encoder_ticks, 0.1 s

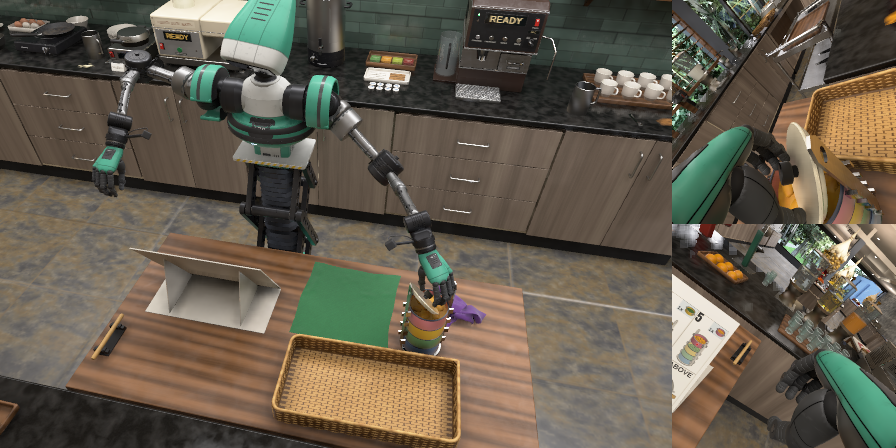R joints 67 111 -70 130 70 -40 34, 401 -402 1137, 18 0 -98, 98 -1 18, 29, tips 15 25 124, 21 69 125, 4 69 125, -12 69 121, -28 71 110. L joints 34 51 -4 63 28 -63 23, 546 635 1031, 6 7 -100, -77 -63 -9, 53, tips 14 -9 125, 21 -78 126, 4 -76 125, -13 -77 121, -27 -78 109. Torso joints 386. Base. Camera 1458 530 2103, -73 -14 -67, -20 98 1
2814,3306,1246,3531,2843,1592,2439,29,15,25,124,21,69,125,4,69,125,-12,69,121,-28,71,110,2434,2625,2001,2767,2370,1337,2309,53,14,-9,125,21,-78,126,4,-76,125,-13,-77,121,-27,-78,109,386,0,0,2048

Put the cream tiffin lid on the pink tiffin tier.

2814,3306,1246,3531,2842,1591,2439,29,15,24,124,21,69,125,4,69,125,-12,70,121,-28,71,110,2441,2626,2001,2769,2371,1328,2309,48,16,-14,125,21,-75,126,4,-76,125,-13,-77,122,-29,-80,108,386,0,0,2048
